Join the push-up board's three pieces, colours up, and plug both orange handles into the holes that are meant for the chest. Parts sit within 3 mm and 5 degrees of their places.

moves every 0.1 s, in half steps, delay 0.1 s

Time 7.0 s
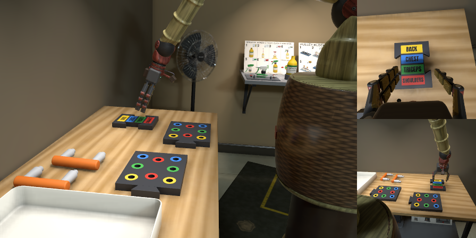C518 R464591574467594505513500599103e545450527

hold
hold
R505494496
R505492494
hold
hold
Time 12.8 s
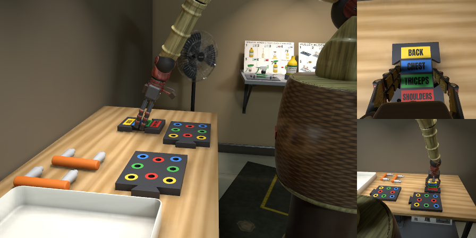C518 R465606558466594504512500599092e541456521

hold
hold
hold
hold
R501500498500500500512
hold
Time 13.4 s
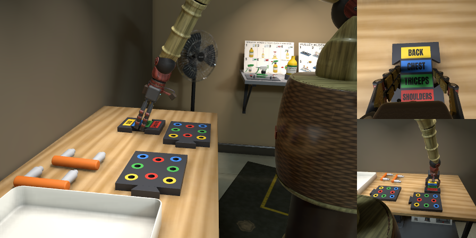C518 R465606558466594505512500599092e541457521

hold
hold
R504500498
hold
hold
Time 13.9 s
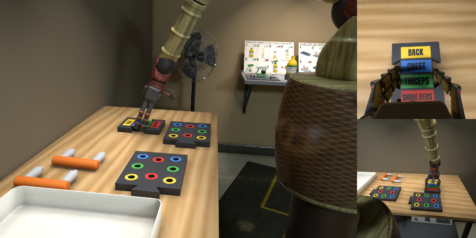C518 R465607558466594504512500599104e541457521

hold
R502496497
hold
hold
R507482498
R512470497
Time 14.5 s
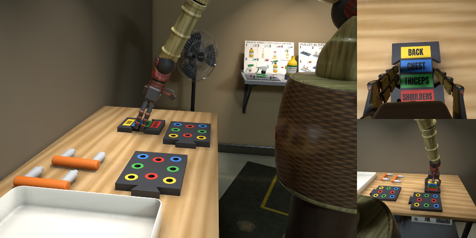C518 R465606558466594504512500599104e541456520

R510474497
hold
hold
hold
R501496498
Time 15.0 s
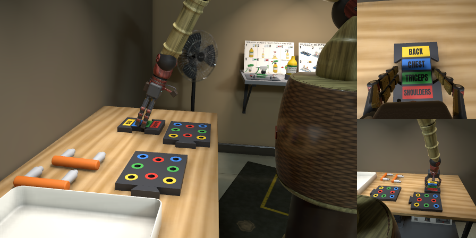C518 R466603558466594505513500599104e542454520

hold
R512484491500502500488
R530464477500510500500
R544450465504518501500
R543458460506522502500
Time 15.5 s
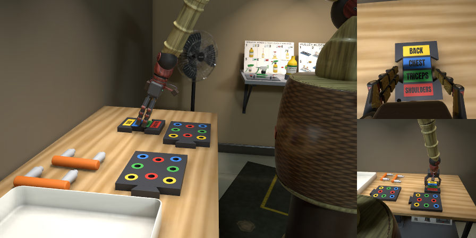C518 R470599555466594506517500599104e545446517

R537478460508524503500
R532490464509524504500
R536490459508528509500
R547486447506538515500
R557484437500546520500
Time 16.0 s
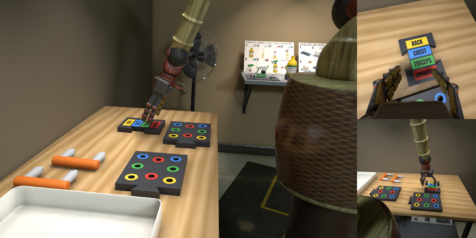C518 R477594546465591520537495593092e549440507

R558486436492548521500
R554490441481548518500
R549494444473546512500
R545496446468544506500
R545498446463544500500
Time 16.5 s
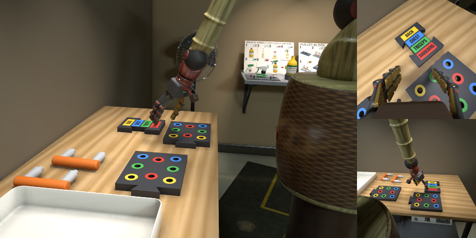C518 R492591529461588526575514565092e568439490

R544498448463542492500
R541496451466538485500
R539498454470532480500
R530500467478524483500
R521502478487514488500
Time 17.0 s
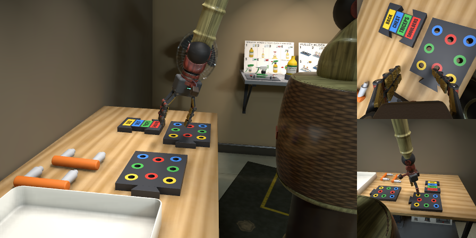C518 R501590518474596513592521532092e556428494

R518502486492508491500
R514500488493506492500
R511498488495506494500
R515502486496506492500
R518506483493508492500
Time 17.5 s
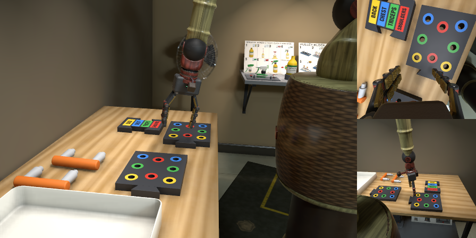C518 R504590513483598506597515521092e543422498

R518506483493506492500
R517502488494506491500e490508500
R520502483494510488500
R540508470494516478500
R539500474495520476500
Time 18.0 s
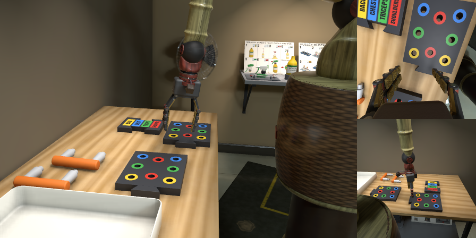C518 R506593509488599501598511515092e540423498

R539516482498518476500
R524516495
R507508500501504496500
R502498501
hold
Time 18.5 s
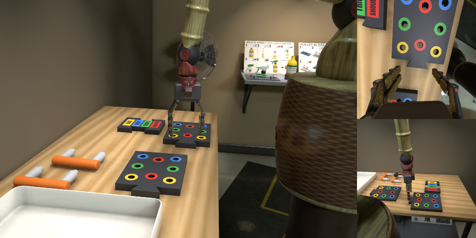C518 R511595506500600500600500506092e538426497

hold
hold
hold
R500498503
hold
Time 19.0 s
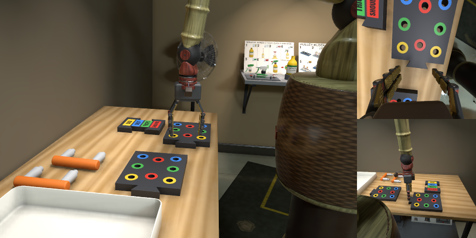C518 R511595506500600500600500506092e538425497

hold
hold
R503508500
R503520500
R504536501
R503542502
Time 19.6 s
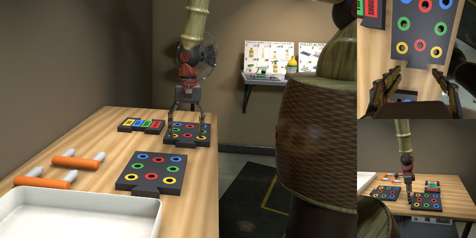C518 R511598506500600500600500506092e535429498

R504534501
R504520501
R502506501
R503500500
hold
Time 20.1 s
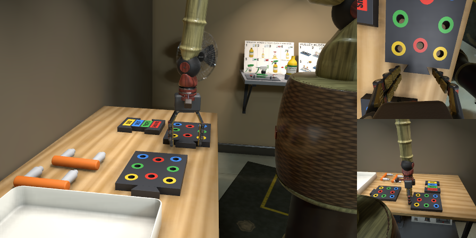C518 R511605506500600500600500506092e533434499

hold
R501498506500498500490
R502498511
R503498512
R502498511
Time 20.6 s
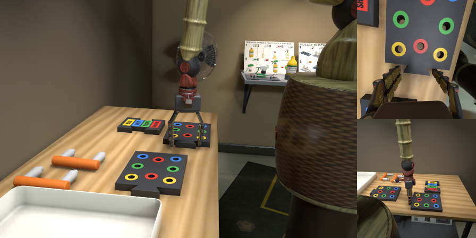C518 R511606508500600500600500507091e533435500

R501498508
R502498504500498500500
hold
R503496500500500500460
R503496500499500502460
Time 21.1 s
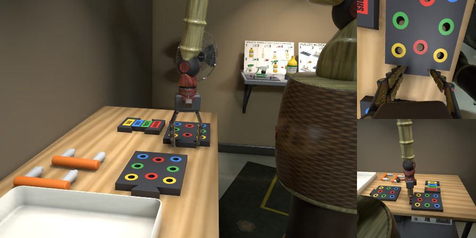C518 R511606509500600500600500508082e533435501

R503496500499500502460
hold
R502498501500500500460
R502498501500500500490
R500498500500500500490
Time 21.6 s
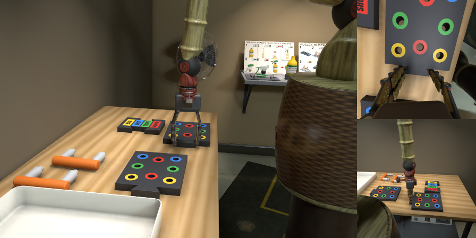C518 R511606509499600500600501508072e533435501

R501498498500500500490
R501496498
R503490500
R502480501
R502464501
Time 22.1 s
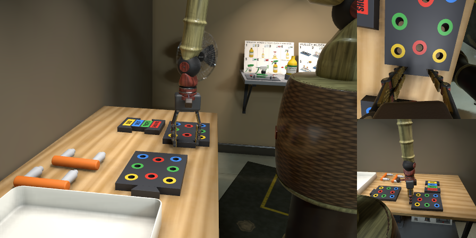C518 R511605509499600499600501508070e534433501

R502450501
R502446501
R503452500
R503466500
R500478500
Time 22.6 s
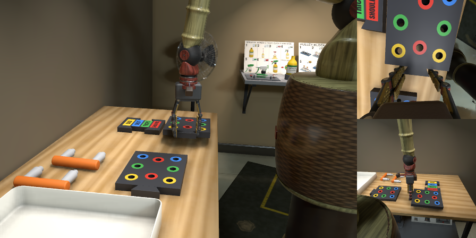C518 R511595509499600499600501508070e539425499

R502488501501500498500
R502492501
R502494501503500500500
hold
R503494500506500499500
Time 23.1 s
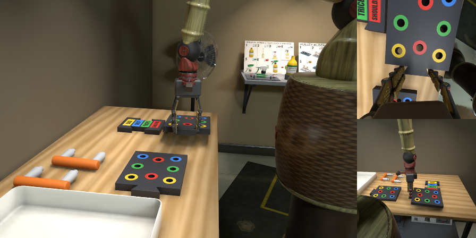C518 R511593509500600498600500508070e540424499

hold
hold
hold
R499486504
R493476512
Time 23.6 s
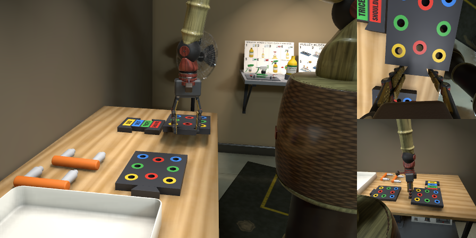C518 R511593509500600499600500508070e540423498

R482470531
R467472550
R452478571
R441484586504502501500
R439488592
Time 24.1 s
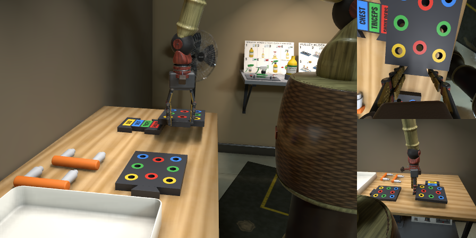C518 R502587521501600499600500507070e542424504

R440492590504502501500
R439492589
R439494589504502501500
R439494589
R439496589
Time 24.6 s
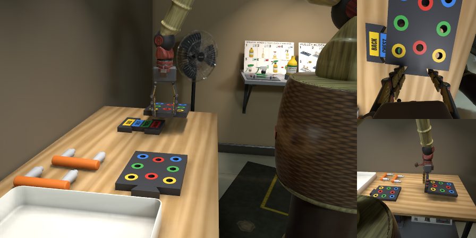C518 R486587545501600499600499505070e540435515

R440498587506502502500
R443504583
R448510573
R456518562
R468528543
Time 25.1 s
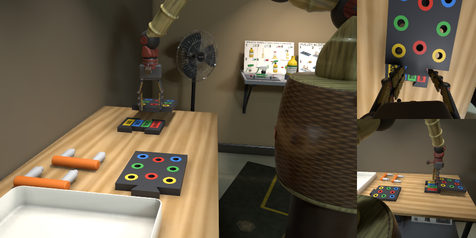C518 R470589567501600499600499504070e536453524

R481532526
R492526511
R499516502
hold
hold
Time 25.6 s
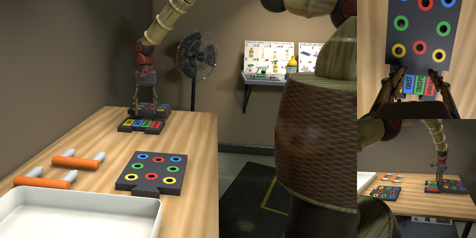C518 R466597572500600500600500504070e535461526

hold
hold
hold
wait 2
R502492497
R504492495
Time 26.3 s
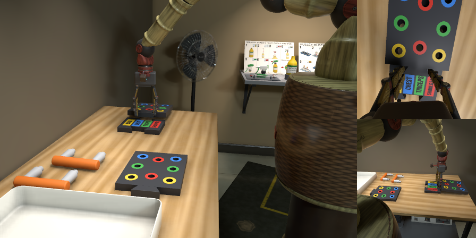C518 R466597572500600500600500504070e535461526

hold
R502494497
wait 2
R501498498
R501502498503502500500
R500504497
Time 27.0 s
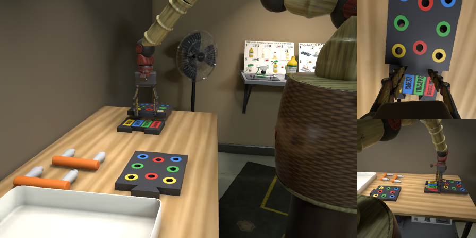C518 R466597572500600500600500504070e535461526

R500502497
R501500498
hold
hold
hold
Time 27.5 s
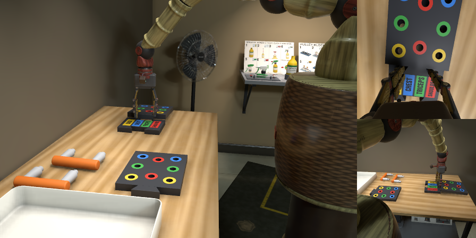C518 R466599572500600500600500504070e534463526

R502496497
R502498497503498500500
hold
R502496497
R502496497
R500498497
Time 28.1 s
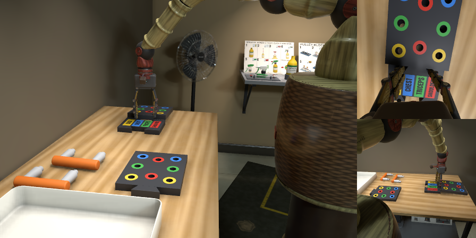C518 R466600572500600499600500504070e534463526

R501500496
R502502497
hold
hold
hold
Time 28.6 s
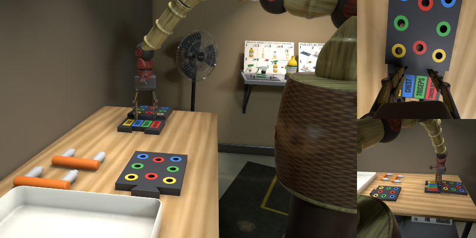C518 R466601572500600501600500504070e534464526

R502498497
R502504497497500500513
hold
hold
R502496497
hold
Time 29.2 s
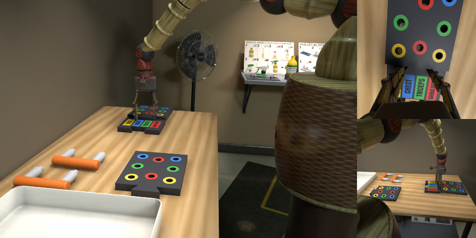C518 R466602572500600500600500504073e534465526

hold
hold
R501490496
R502484494
R502486494
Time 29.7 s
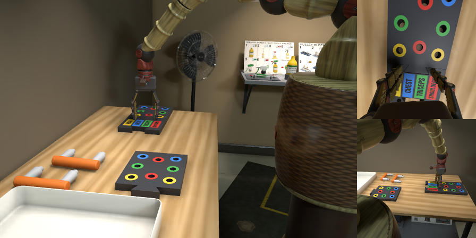C518 R466601572500600500600500504083e534464526

hold
hold
hold
R503486490500500500508
R504478478
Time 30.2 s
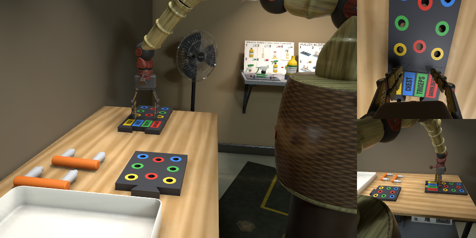C518 R466600571500600500600500504083e534464526

R505476449502500501500
R510480420502500504500
R513484400504498508500
R512486397508500513500
R512488394510500517500
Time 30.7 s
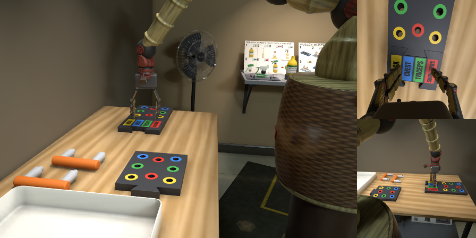C518 R468596554495600502600505505091e533447515

R511490391509502522500
R513490390508502523500
R511490391505502524500
R511490398503502522500
R511492408501502518500
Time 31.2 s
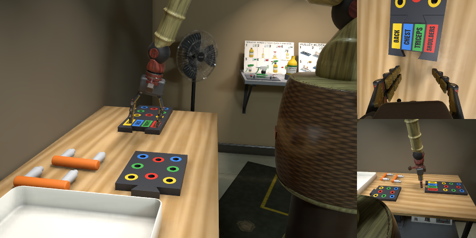C518 R470594525475596510597524504091e533434499

R511494408500502517500
R509492397498502516500
R511492386495500514500
R512490384491500508500
R513490385489500504500
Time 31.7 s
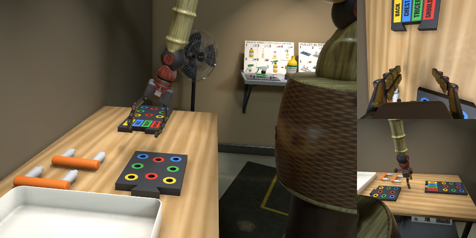C518 R473593499462592510592538502091e532430484

R513492385488500499500
R513492385489498492500
R516492385489498484500
R515490386492498481500
R515490386491498478500
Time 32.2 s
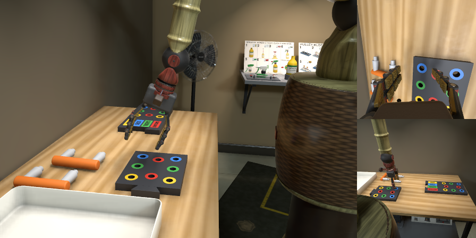C518 R476592471466594502594534499091e532427469

R515492384494496475500
R516492382498494473500
R515494384500494473500
R517498388501494476500
R515502399501494478500
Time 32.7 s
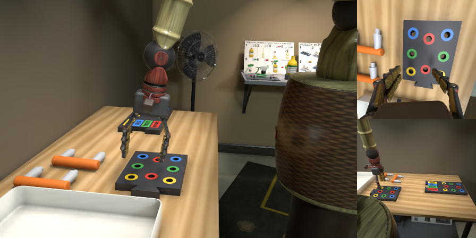C518 R480591438489599499599511502091e533428446

R512506417501494486500
R510512443500494490500
R506516472499498494500
R503514492
R502506501498500499500
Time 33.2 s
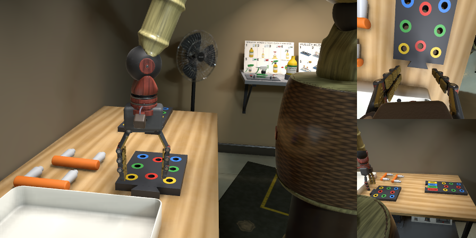C518 R482594422499600500600500506091e531434437

hold
hold
hold
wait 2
R502498504
hold
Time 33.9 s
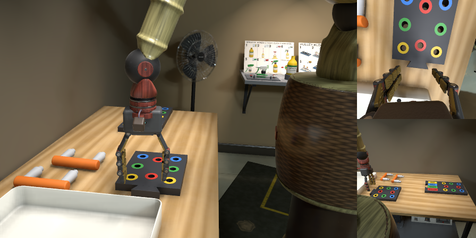C518 R482595422500600500600500506091e531434437

hold
R503496502
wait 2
R504506501
R504518501
R507532500
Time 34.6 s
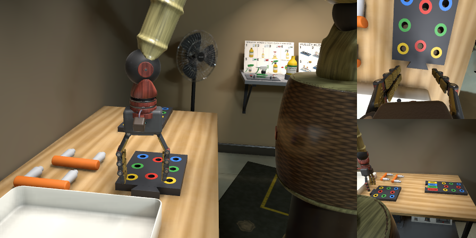C518 R482597422500600500600500506091e530436437

R506540499500498500500
R507534500
R504522501
R502506501
hold
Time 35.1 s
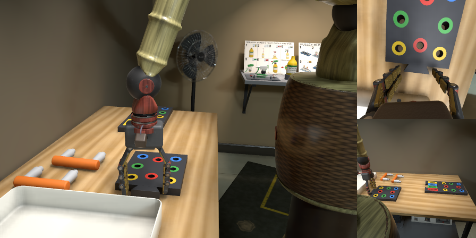C518 R483605422500600500600500507091e527441436

hold
R502498507500500503490
R502498511
R505498514
R503496512
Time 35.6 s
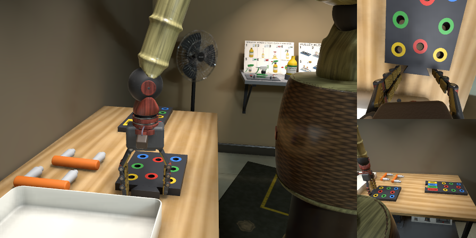C518 R483605423499600500600501507091e527442436

R503496510
hold
hold
R503496500500500500460
R503496500500500500460
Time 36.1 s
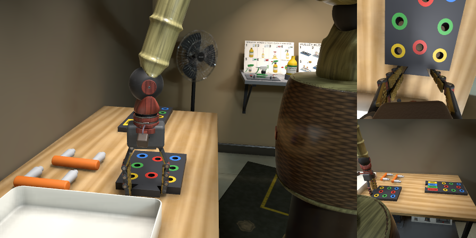C518 R483605424499600500600501507080e527441437

R502496501500500500460
R502496501500500500460
R502496501500500500490
R502498501499500502490
R502496501499500502490
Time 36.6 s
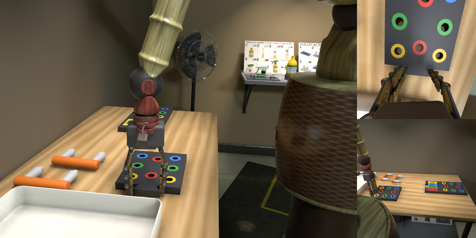C518 R483605424499600500600501507071e527441437

R502490501500500500490
R502480501
R502462501
R503448502
R503444502
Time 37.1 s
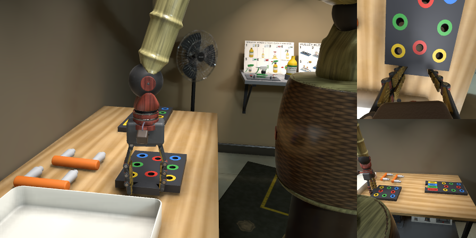C518 R483601424499600499600501507070e529436438

R503452500
R503466500
R502478501
R503486502
hold
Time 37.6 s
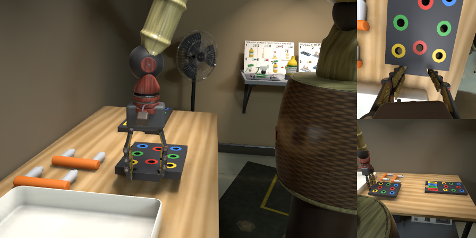C518 R483593424499600499600501507070e532431439

R502494501504500501500
R502494501
hold
R503492502
R503486502504500498500
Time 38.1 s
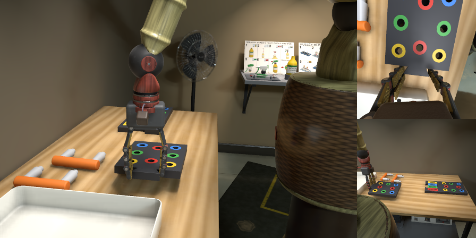C518 R483592424499600500600501507070e532431439

R502474507504498498500
R498460516503490500500
R497450530503480500500
R496452549503470500500
R492460564503462500500
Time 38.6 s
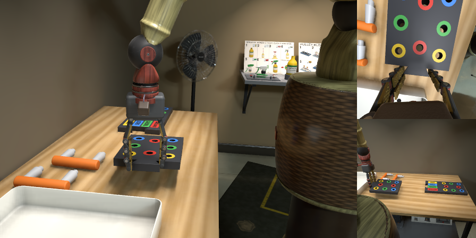C518 R482585428499600500599501517070e536424443

R490472570501456498500
R489480569503456500500
R490488567504456498500
R492490564504454498500
R493492562503454500500
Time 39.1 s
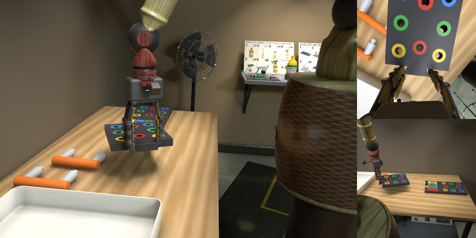C518 R480580445500600499586501551070e536422453

R495492561503454502500
R495494561503456502500
R493494560504454501500
R493494557504454501500
R493494557503454502500
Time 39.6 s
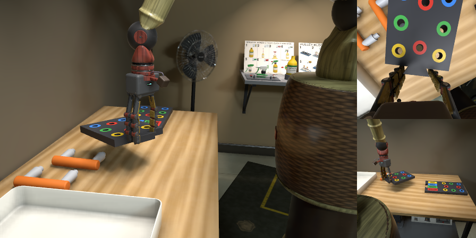C518 R477580462501600499552500585070e534423464

R493494557503454502500
R494494558503454502500
R493494557503454502500
R494494555502452504500
R494494555502452504500
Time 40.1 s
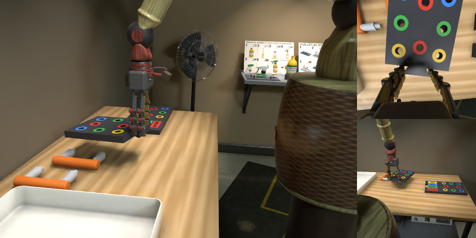C518 R474580476501600500510500599070e534424473

R493494557502454504500
R493494557502454504500
R493494557502452504500
R494494555502452504500
R494494555500454503500
